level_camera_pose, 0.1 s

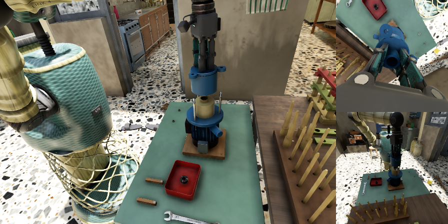R 90 228 595, -1 100 0, -26 -1 97, 31. Camera 597, -7 57 82, 99 13 0
R522557399499600500474499597031

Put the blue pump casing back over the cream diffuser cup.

R522565398499600500474500597000
